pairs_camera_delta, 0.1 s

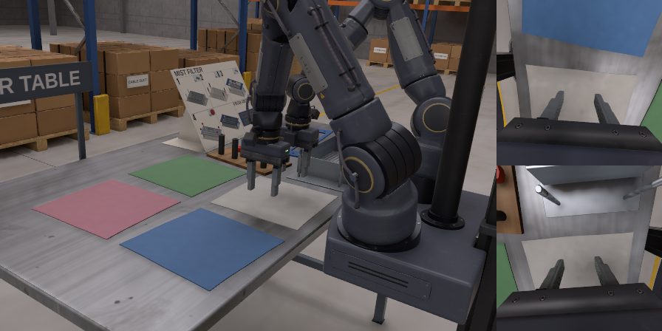R 125 11 1283, -5 94 33, 85 21 -48, 55. L 36 55 1145, -5 94 33, -85 -21 48, 55. Base. Camera 491, 5 -94 -33

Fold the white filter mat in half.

R: position x=-3 y=+22 z=+7 rotation rx=+0.0 ry=+0.0 rz=+0.1 | L: position x=-3 y=+22 z=+7 rotation rx=+0.3 ry=-0.1 rz=+0.3 | base forward=+0 left=+0 turn_left=+0.0
